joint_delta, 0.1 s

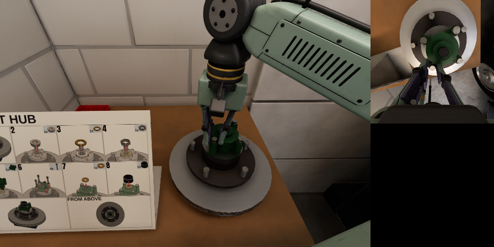R joints 78 114 -53 120 130 -106 67, 535 -45 207, 0 0 -100, -21 -98 0, 19. Torso joints 599. Base. Camera 241 6 489, 76 5 -64, 7 -100 0

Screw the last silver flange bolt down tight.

R497511513474509484497500 B500500500
